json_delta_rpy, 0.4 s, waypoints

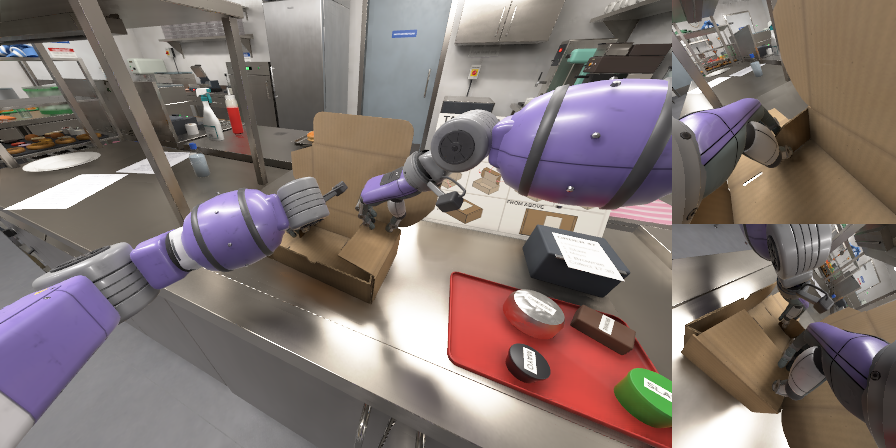R 580 12 999, 28 -6 -96, 19 98 -1, 23, tips 15 28 124, 21 64 124, 4 68 125, -12 69 122. L 621 203 928, 37 -8 -93, -53 -84 -14, 0, tips 16 -43 122, 19 -57 124, 4 -51 122, -12 -52 121. Base. Head 13 36. Camera 187 19 1273, 79 18 -58, 22 -98 0

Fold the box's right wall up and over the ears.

{"right": {"position": {"x": -1.4, "y": -7.7, "z": -3.3}, "rotation": {"roll": -4.5, "pitch": 1.9, "yaw": -3.0}, "grip": 0.44, "thumb": {"thumb_x": -0.3, "thumb_y": -8.7, "thumb_z": 0.2}, "index": {"index_x": 0.4, "index_y": 16.2, "index_z": 1.5}, "middle": {"middle_x": 0.0, "middle_y": 6.0, "middle_z": 0.2}, "ring": {"ring_x": 0.0, "ring_y": 6.1, "ring_z": 0.0}}, "left": {"position": {"x": 0.4, "y": -1.0, "z": -2.8}, "rotation": {"roll": -0.1, "pitch": 0.3, "yaw": -0.3}, "thumb": {"thumb_x": -4.5, "thumb_y": -31.6, "thumb_z": -18.6}, "index": {"index_x": 0.6, "index_y": 23.2, "index_z": -11.9}, "middle": {"middle_x": 2.1, "middle_y": 16.8, "middle_z": -11.0}, "ring": {"ring_x": 0.0, "ring_y": -0.7, "ring_z": 0.0}}, "base": {"forward": 0.1, "left": 0.0, "turn_left": 0.0}}
